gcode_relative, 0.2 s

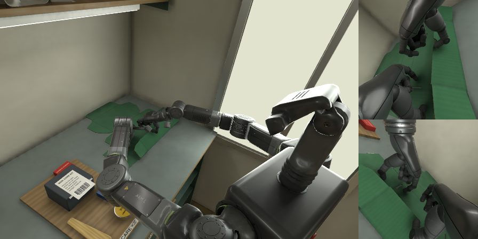R 683 -36 891, 20 9 -98, 74 64 21, 26, tips 15 19 106, 16 77 108, 7 44 74, -10 41 66, -22 39 60. L 671 65 864, 2 -1 -100, -82 57 -2, 39, tips 11 -11 120, 15 -88 123, 6 -44 75, -10 -40 66, -21 -39 60. Base. Camera -60 447 1621, 59 -56 -58, -60 -79 14

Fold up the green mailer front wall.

T1 G91 G1 X-8.7 Y-5.9 Z9.8 A-0.4 B-0.3 C1.0 S28.3
T1 M100 (thumb) 1.0 -1.0 1.0
T2 G91 G1 X-0.8 Y-0.2 Z0.6 A0.0 B0.0 C0.0 S41.3
